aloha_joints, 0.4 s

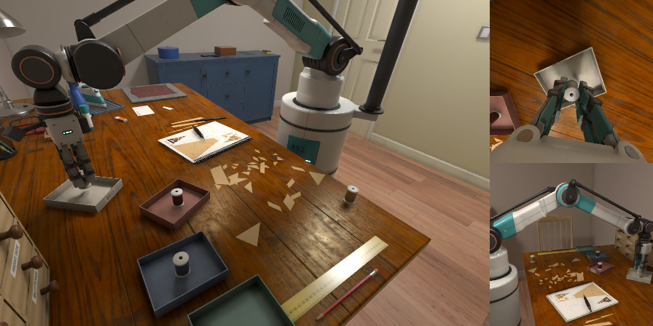R joints 31 64 117 0 90 -13, 737 -416 68, 0 0 -100, -30 -95 0, 25. Torso joints 65. Camera 990 154 425, -76 -36 -53, -45 89 5
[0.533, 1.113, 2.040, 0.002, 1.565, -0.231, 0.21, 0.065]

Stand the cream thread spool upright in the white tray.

[0.533, 1.146, 2.070, 0.002, 1.565, -0.231, 0.16, 0.065]
